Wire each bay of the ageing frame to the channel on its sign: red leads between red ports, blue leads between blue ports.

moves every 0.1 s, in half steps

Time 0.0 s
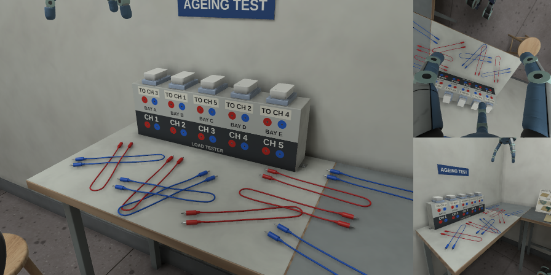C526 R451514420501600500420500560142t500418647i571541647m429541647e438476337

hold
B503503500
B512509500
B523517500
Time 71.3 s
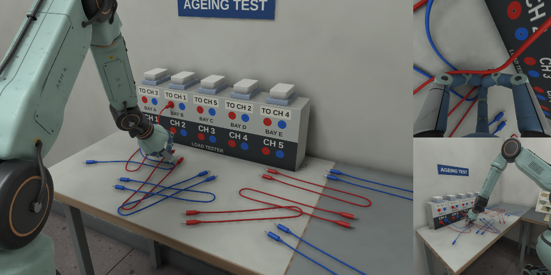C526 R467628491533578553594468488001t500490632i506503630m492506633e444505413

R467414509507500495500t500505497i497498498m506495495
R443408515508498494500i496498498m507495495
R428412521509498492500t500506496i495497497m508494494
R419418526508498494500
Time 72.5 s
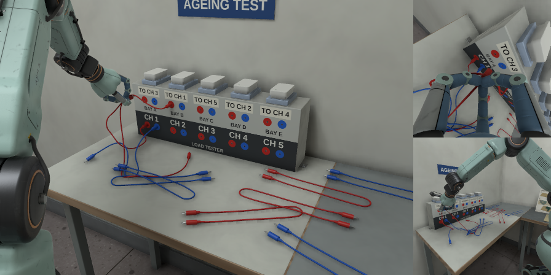C526 R433594522539573557592466482001t500491633i505503630m492506633e425502412

R527522546t500512491i488493490m515490486
R520518535
R512508520t500509494i492495494m512491490
hold
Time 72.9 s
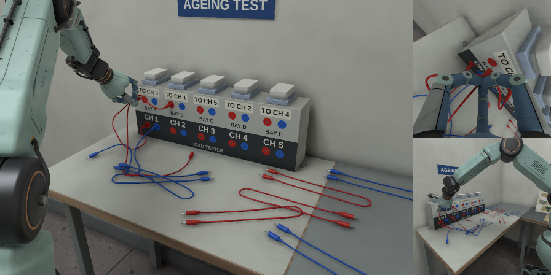C526 R436597528538572557592466482000t500491633i505503630m492506633e426508417

hold
hold
hold
hold
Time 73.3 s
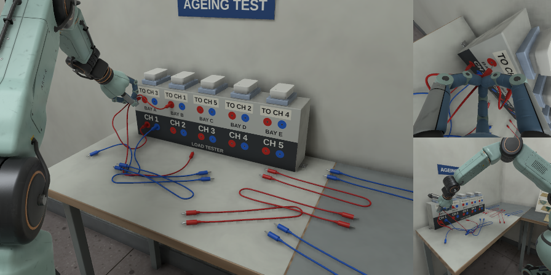C526 R436597528538572558592466482000t500491633i505503630m492506633e426508417

hold
hold
hold
hold
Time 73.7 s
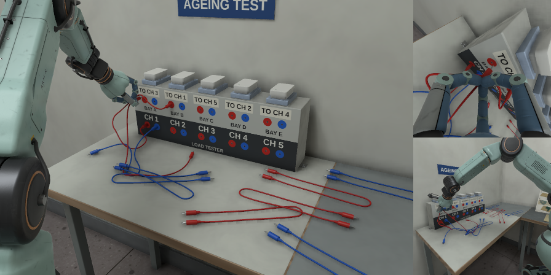C526 R436597528538572558592466482000t500491633i505503630m492506633e426508417

hold
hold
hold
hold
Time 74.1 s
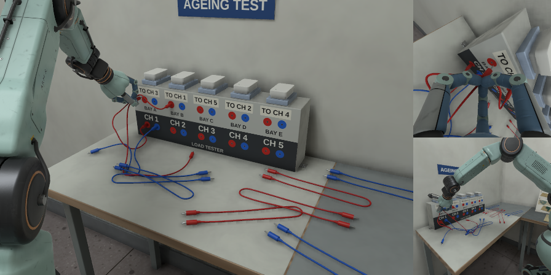C526 R436597528538572558592466482000t500491633i505503630m492506633e426508417

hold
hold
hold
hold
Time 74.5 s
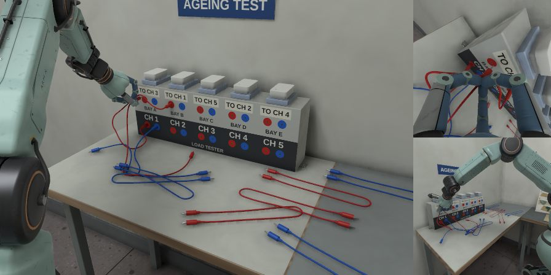C526 R436597528538572558592466482000t500491633i505503630m492506633e426508417

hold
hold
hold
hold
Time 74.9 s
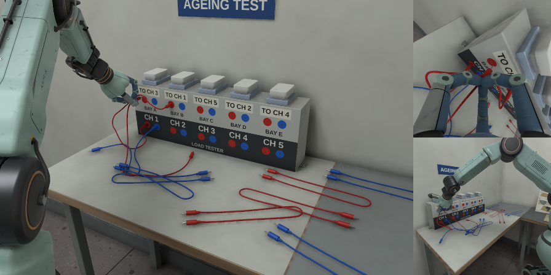C526 R436597528538572558592466482000t500491633i505503630m492506633e426508417

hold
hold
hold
R496506507
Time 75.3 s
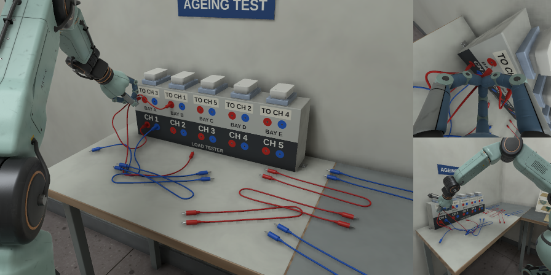C526 R436597528538572558592466482000t500491633i505503630m492506633e426508417

R497510513497498500500
R501512511
R508510506
R510510503
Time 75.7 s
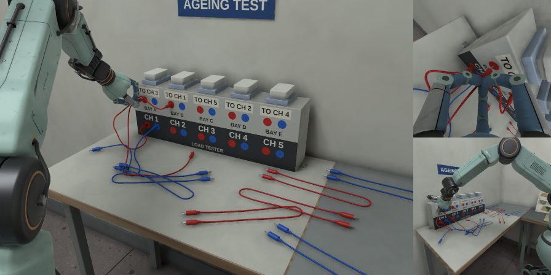C526 R437599530538573557592466483000t500491633i505503630m492506633e426510419

R510510503
R509506508
R508500509
R503500505
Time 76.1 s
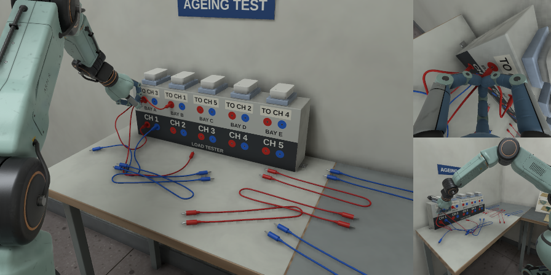C526 R439600531538573557592466483000t500491633i505503630m492506633e426512420

R502500504t500511492i490494492m513491488
Rt500512492i489493491m515490487
Rt500513490i487493489m516489485
hold
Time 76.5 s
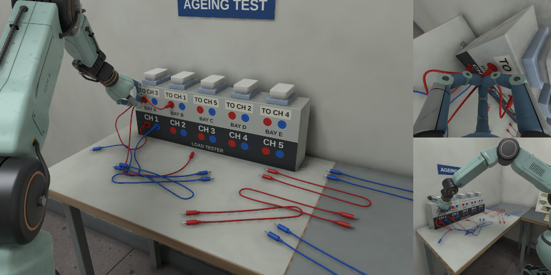C526 R439600531538573557592466483000t500491633i505503630m492506633e427512420

Ri487492489
hold
R502500501503500500500t500515489i485491487m518487482
R503500503514500493500t500516487i484490485m520487480
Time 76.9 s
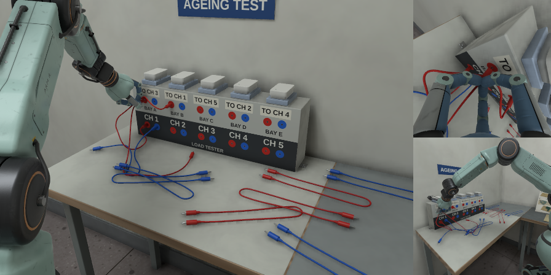C526 R439600532538571559592465482000t500491633i505503630m492506634e427512420

R503500503524498484500i483490484m520486479
R503500503529496480500
R502500504530496483500t500515489i485491487m518487482
R503500505530496483500t500513490i487492489m516489485
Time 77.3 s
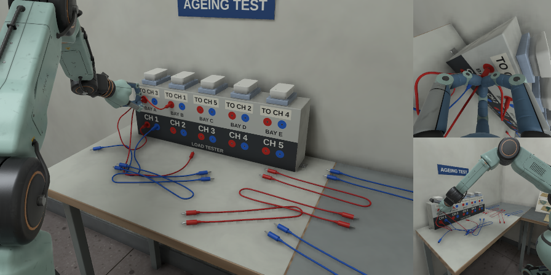C526 R439600532545552573587458477000t500491633i505503631m492506634e425512420

R505500507531496481500t500515489i485491487m518488483
R504500508531496481500t500516487i484490484m520487480
R505500509528496482500t500517487i483490483m521486479
R507498511519498490500
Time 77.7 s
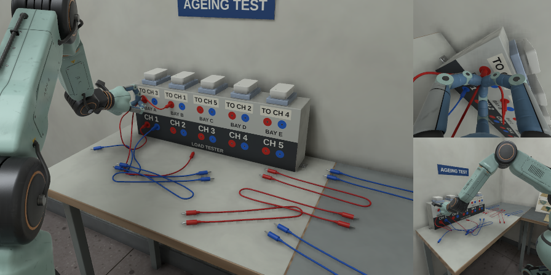C526 R439599533547531583583452471001t500491633i505503631m492507634e424516423

R509498515
R512496517501500498500
R515496523
R517496527
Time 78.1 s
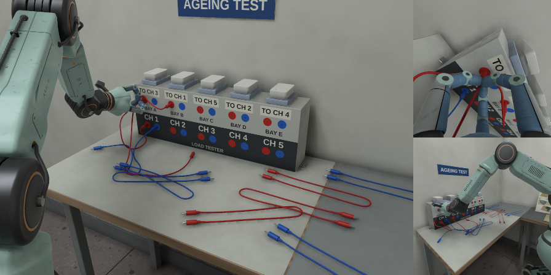C526 R439599534547530583583452471001t500491633i504503630m491507634e424517424

R518496528
hold
hold
hold
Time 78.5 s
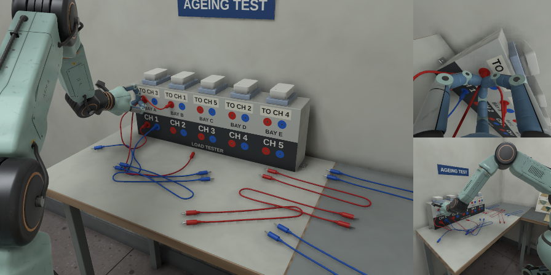C526 R439599534547530583583452471001t500491632i504503630m490507633e424517424

hold
hold
R510496510
R501496496
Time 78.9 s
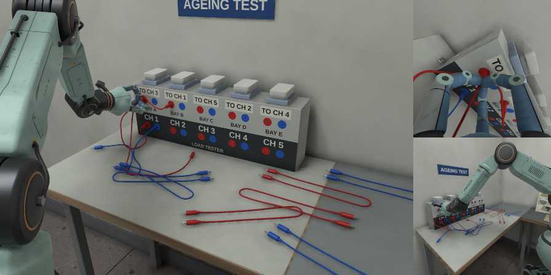C526 R439599534547530583583452470001t500491633i504503630m491506633e424517424

R501498493
R501498496
hold
hold
hold
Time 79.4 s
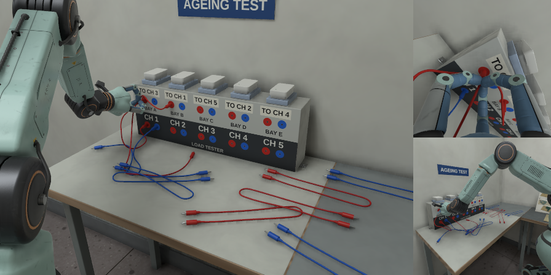C526 R440599533547529583582452470001t500491634i504503631m491506634e424516424

Rt500515488i486491486m520487481
R500500500t500506493i495497493m510493489
Rt500494498i507503500m497500496
R498496493t500495499i508504502m497500499
R485486472t500487500i514508503m489505500
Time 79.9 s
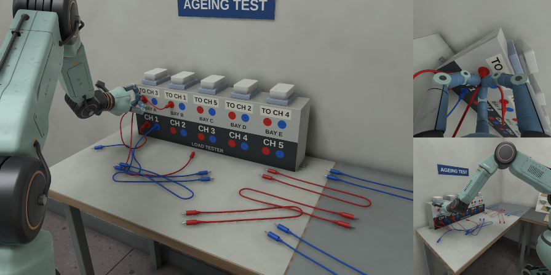C526 R440599533548529583582452470003t500489632i506504629m491506631e424516423

R472474446500498500500t500490501
R469468418496488505500t500494500i507504501m494504500
R482470402490478510500m498501500
R531494406480470517500
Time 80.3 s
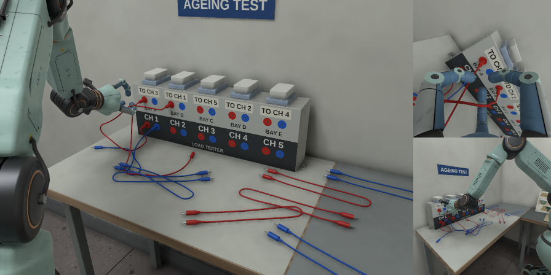C526 R434593517539533586586454479026t500478632i518511633m482511632e425502413

R579526420472468521500
R606550435467474522500
R612560450464484515500
R616566461464490509500
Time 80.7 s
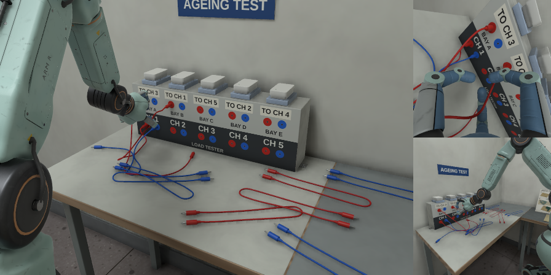C526 R450600503518553583593464503026t500478632i518511633m482510632e442494403

R608568470465492505500
R600572479464496499500
R585572485467498496500
R562568491477498497500
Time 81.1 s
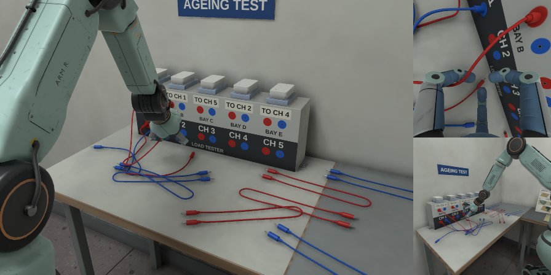C526 R472616497513573567594469516026t500479632i518511633m482510632e452500406

R544558497487498497500
R523534501494500498500
R508512499t500501501
hold
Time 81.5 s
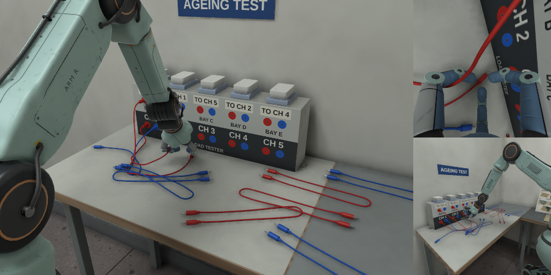C526 R480626496514579560593469519026t500479632i518511633m482510632e456506410

hold
hold
hold
hold
R512514502t500502499i498499499m502499499
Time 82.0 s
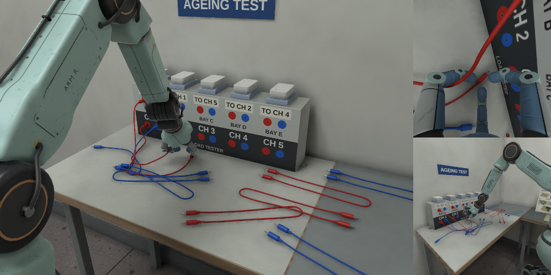C526 R480626496514579560593469519026t500479633i518511633m482510632e456506410

R522526505t500506497i493496496m507496497
R527534505500498500500t500502499i497498499m503499499
R525532505500498500500t500506497i492496496m507496496
R516530503t500498501i502501502m498501502
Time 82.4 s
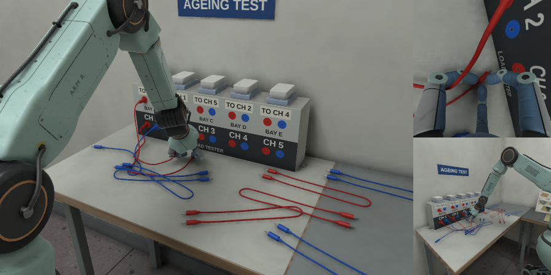C526 R484632497514579560593469520017t500483631i514508631m486508631e459511413

R506528502t500497502
R501518498
R500514497t500496503
Rt500495503m497501502
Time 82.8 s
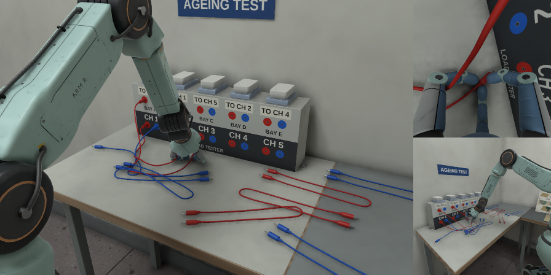C526 R486635497513579560593469519017t500484631i515509632m487508631e460513414

Rt500503502i496498500m501498502
Rt500504502m502498502
Rt500504501
Rt500505500i496498500m503496500
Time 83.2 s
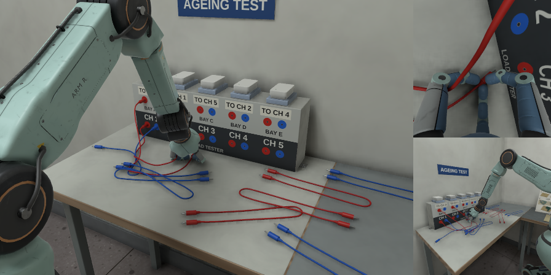C526 R485635497513579560593470519011t500487632i512507632m489509633e460513414

Rt500505500i496498500m503496500
Ri496498500m503496500
Rt500504500i500500501m499498500
Rt500503498i495497497m504495497
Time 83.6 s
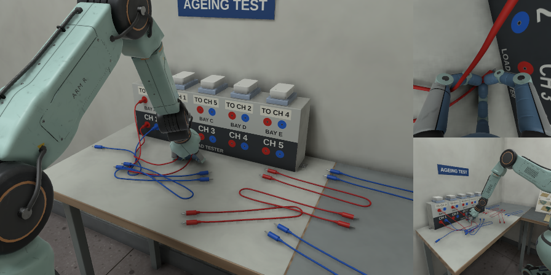C526 R485635497514579560593469519005t500491633i511506633m491507633e460513414

Rt500504497
Ri494496496m505495496
Ri494497498m506495496
Rt500505496i495497498m506494495
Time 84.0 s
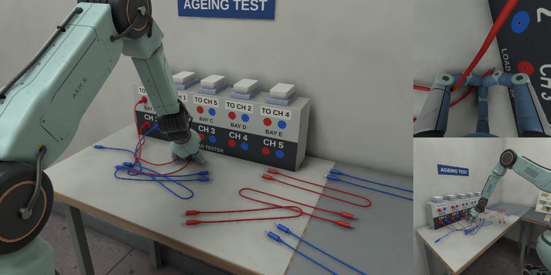C526 R485635497514579560593469519001t500492632i507504630m492507632e460513414

hold
Rt500506496i495497497m507493494
hold
R502504501t500507496i494497497m508492493
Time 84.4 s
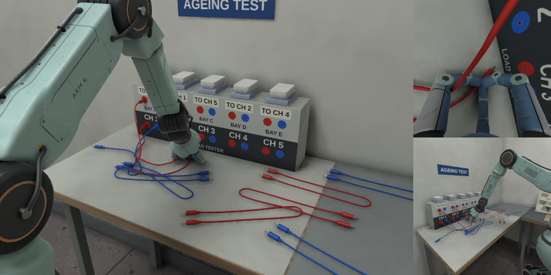C526 R485635497514579560593469519001t500492632i506504630m493507633e460513414

R502488501t500507495i493496496m509492492
R500466497t500508494i493496495m510491491
R491438485504502501500t500509494i492495494m511491491
R481416469507508504500
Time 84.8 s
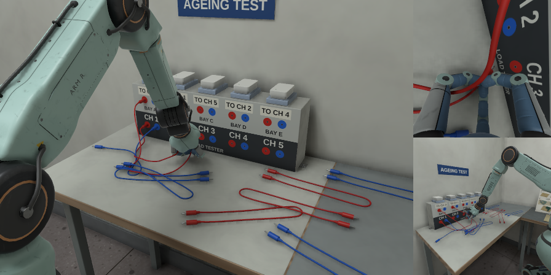C526 R485628496514578561593469519001t500492633i506503630m493507633e459508411

R471402453512514505500m511491490
R468404448515520504500t500511492i490494492m513490488
R474430463513524500500i489494491m513489487
R489468488508526496500t500512492i489493491m514489487
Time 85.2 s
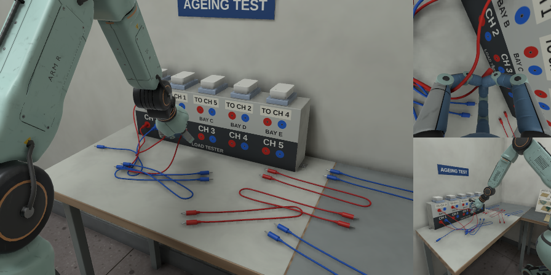C526 R480610487519573565595470505001t500492633i506504630m493507633e451493397

R507512519502528494500t500512491
R518542538497528495500t500509494i492495494m511491490
R523554548495522496500t500510493i491495493m511490489
R526552547495516496500t500511492i490494492m513489488
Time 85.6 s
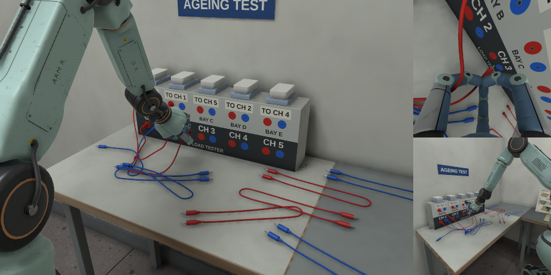C526 R482614491534572561593467486001t500492633i506504630m493507633e450499406

R522536542t500512491i488493490m514488486
R516520531t500513490i487492489m515488485
R510508516t500512491i488492490
Rt500509494i492495494m511490490
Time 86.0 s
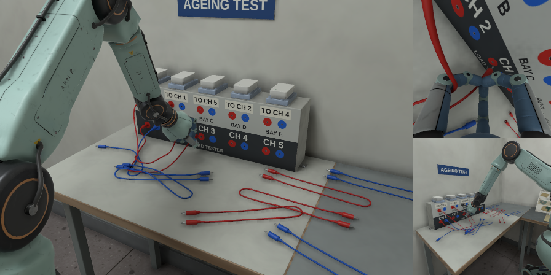C526 R487621499538572558592465482000t500492633i506504631m493507633e451506412

hold
hold
Rt500510493
hold
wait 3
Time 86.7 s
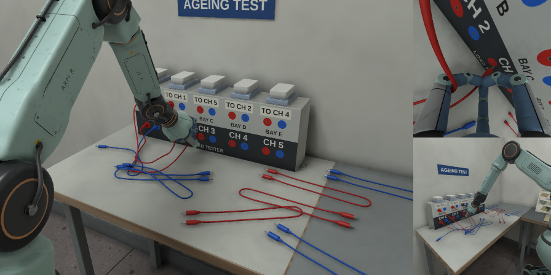C526 R487621499538572558592465482000t500492633i506504631m493507634e451506412

hold
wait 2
R499500502500502500500
R495504506499502502500
R493510512
